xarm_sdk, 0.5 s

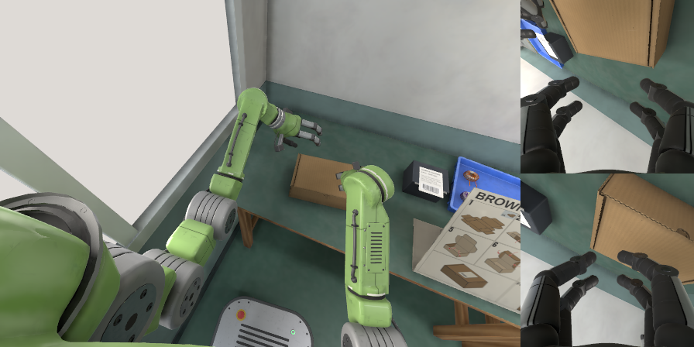R 567 -168 934, 68 -14 -72, -23 89 -40, 26, tips 18 -21 146, 18 21 147, -18 21 147, -18 -21 147. L 661 6 968, 35 -64 -68, 28 77 -58, 77, tips 18 49 147, 18 -44 147, -18 -43 147, -18 41 147. Base. Camera 104 19 1495, 57 16 -81, 26 -96 0
right.set_servo_cartesian([567.0, -168.4, 933.8, -151.2, 34.7, -148.0])
right.set_gripper_position(176)
right.move_thumb(18.3, -21.0, 146.3)
right.move_index(18.4, 21.1, 146.7)
right.move_middle(-18.4, 21.0, 146.7)
right.move_ring(-18.4, -20.8, 146.6)
left.set_servo_cartesian([661.4, 5.7, 968.3, -139.7, 26.6, -179.4])
left.set_gripper_position(522)
left.move_thumb(18.3, 49.5, 146.9)
left.move_index(18.4, -43.9, 147.1)
left.move_middle(-18.4, -43.0, 147.1)
left.move_ring(-18.4, 40.6, 146.7)
base.move(0.0, 0.0, 0.0)

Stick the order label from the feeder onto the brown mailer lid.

right.set_servo_cartesian([586.5, -217.5, 931.3, -176.1, 48.6, -192.8])
right.set_gripper_position(179)
right.move_thumb(18.3, -21.2, 146.3)
right.move_index(18.4, 21.5, 146.8)
right.move_middle(-18.4, 21.3, 146.8)
right.move_ring(-18.4, -21.1, 146.7)
left.set_servo_cartesian([654.8, -2.5, 964.7, -157.0, 31.5, -213.4])
left.set_gripper_position(264)
left.move_thumb(18.3, 30.2, 146.9)
left.move_index(18.4, -21.1, 147.2)
left.move_middle(-18.4, -19.9, 147.2)
left.move_ring(-18.4, 17.2, 146.9)
